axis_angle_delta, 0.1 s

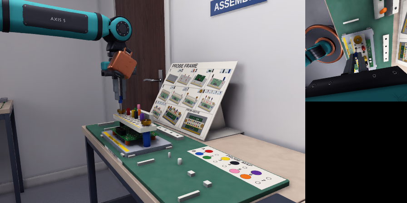R 508 30 157, 0 0 -100, 100 -7 0, 11. Camera 178 -729 265, 51 84 -16, 85 -52 -3

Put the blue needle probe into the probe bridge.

position: 0.0 0.0 -0.2; rotation: 0.64 -0.75 -0.18 0.1; gripper: 0.0
